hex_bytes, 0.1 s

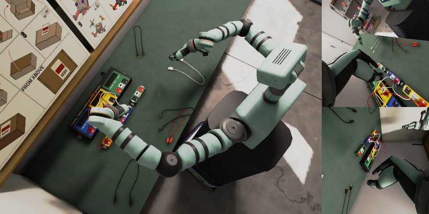R 149 1121 738, -47 77 44, -69 0 -73, 10, tips 12 23 105, 13 56 106, 6 36 62. L -81 1041 370, -6 100 6, -69 0 -73, 10, tips 12 -23 104, 12 -56 105, 6 -37 62. Base. Camera 1333, 7 93 37, 100 -8 0

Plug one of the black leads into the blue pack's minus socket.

7F78038158048097FDDE28008008008008008008008008007EA80580B80380A800DEB8008008008008008008008008007567CF804
